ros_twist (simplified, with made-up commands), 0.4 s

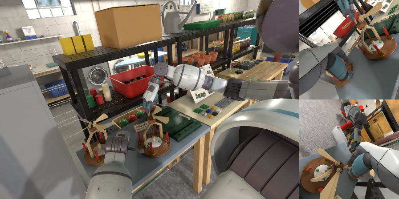R 756 68 1042, 25 13 -96, -48 88 0, 0, tips 21 45 153, 24 72 154, 8 56 78. L 662 291 929, 33 2 -94, -85 45 -28, 16, tips 21 -33 153, 23 -84 155, 9 -54 93. Base. Camera 1 453 1546, 79 -42 -46, -52 -85 -11

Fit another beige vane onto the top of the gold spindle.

right_twist: {linear: {x: 0.002, y: 0.001, z: -0.004}, angular: {x: 0.03, y: 0.03, z: -0.10}}
right_gripper: {position: 0.000}
right_thumb: {thumb_x: 0.000, thumb_y: 0.000, thumb_z: 0.000}
right_index: {index_x: 0.000, index_y: 0.000, index_z: 0.000}
right_middle: {middle_x: 0.000, middle_y: 0.000, middle_z: 0.000}
left_twist: {linear: {x: 0.000, y: 0.000, z: 0.000}, angular: {x: 0.00, y: 0.00, z: 0.00}}
left_gripper: {position: 0.016}
left_thumb: {thumb_x: 0.000, thumb_y: 0.000, thumb_z: 0.000}
left_index: {index_x: 0.000, index_y: 0.000, index_z: 0.000}
left_middle: {middle_x: 0.000, middle_y: 0.000, middle_z: 0.000}
cmd_vel: {linear: {x: 0.000, y: 0.000}, angular: {z: 0.000}}
